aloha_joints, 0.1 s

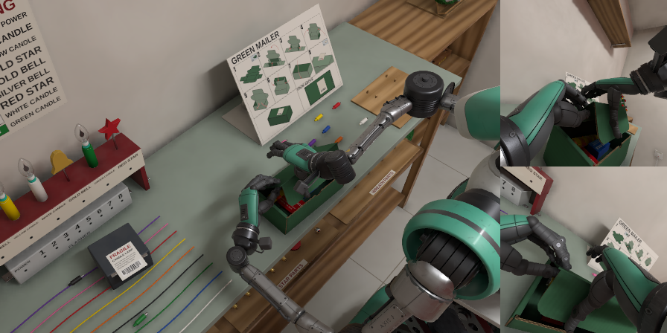R joints 93 -2 -93 90 32 -96 98, 511 147 131, 28 -3 -96, 95 -11 28, 96, tips 14 -33 109, 21 115 118, 4 118 117, -12 114 117, -28 110 99. L joints 13 38 -1 90 140 -63 -41, 494 205 144, -4 -98 -20, -77 16 -61, 0, tips 15 -43 124, 21 -57 125, 5 -58 122, -13 -59 119, -27 -57 109. Torso joints 220. Base. Camera 9 809 1142, 45 -46 -76, -72 -69 0
[0.236, 0.666, -0.025, 1.567, 2.446, -1.093, -0.712, 0.00, 0.015, -0.043, 0.124, 0.021, -0.057, 0.125, 0.005, -0.058, 0.122, -0.013, -0.059, 0.119, -0.027, -0.057, 0.109, 1.631, -0.041, -1.623, 1.579, 0.558, -1.675, 1.717, 1.00, 0.014, -0.033, 0.109, 0.021, 0.115, 0.118, 0.004, 0.118, 0.117, -0.012, 0.114, 0.117, -0.028, 0.110, 0.099, 0.220, 0.000, 0.000, 0.000]

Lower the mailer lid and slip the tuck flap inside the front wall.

[0.235, 0.669, -0.025, 1.572, 2.446, -1.089, -0.705, 0.00, 0.022, -0.073, 0.108, 0.020, -0.046, 0.121, 0.005, -0.047, 0.117, -0.012, -0.056, 0.118, -0.028, -0.058, 0.109, 1.626, -0.036, -1.643, 1.601, 0.485, -1.677, 1.724, 1.00, 0.015, -0.031, 0.110, 0.021, 0.115, 0.118, 0.004, 0.118, 0.117, -0.012, 0.114, 0.118, -0.028, 0.111, 0.098, 0.219, 0.000, 0.000, 0.000]
